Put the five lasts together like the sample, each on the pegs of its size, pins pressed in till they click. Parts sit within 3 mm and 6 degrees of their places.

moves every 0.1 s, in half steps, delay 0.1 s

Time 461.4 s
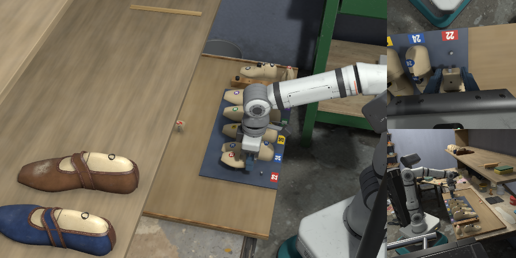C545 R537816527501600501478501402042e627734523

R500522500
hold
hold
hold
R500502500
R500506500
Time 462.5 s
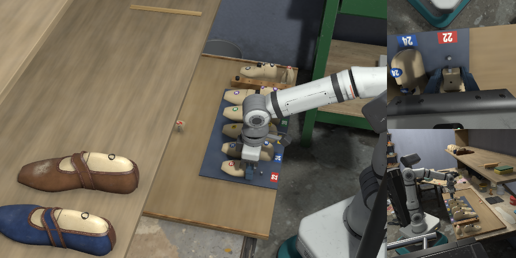C545 R537822527501600500478501403042e625734523

hold
R498504499
R498508499
R500508500
R500504500500500500510
R500502500
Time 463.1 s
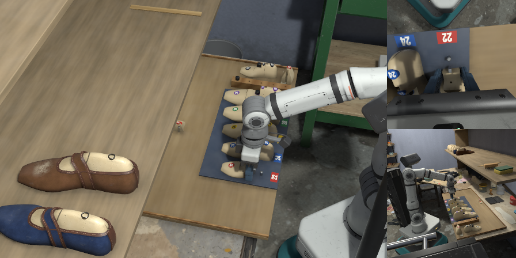C545 R537823527501600500478501403042e625734523

hold
hold
R500496500
R499476502
R495454506
R476438521500498500500
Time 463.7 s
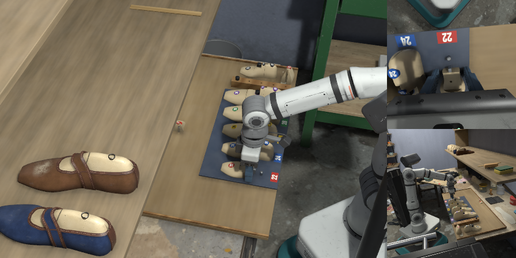C545 R537820527501600500478501403052e626734523

R452440540500498500477
R429466557500496500500
R418496566500492500500
R413518572500490500500
R416520575502490501500
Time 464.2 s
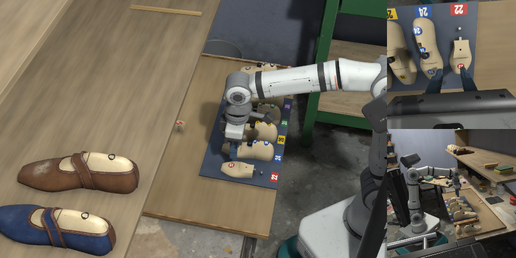C545 R521811540501600500482500402029e609737526

R417516579502490501500
R419508583502490501500
R419504583500490500500
R419502577502492501500
R422504567502494501500
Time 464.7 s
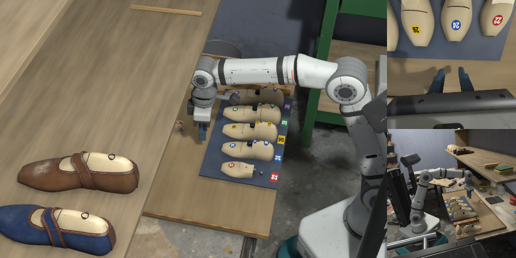C545 R500814560501600500491500400029e586747536

R431504554502494501500
R449504540
R466502526
R482500514
hold
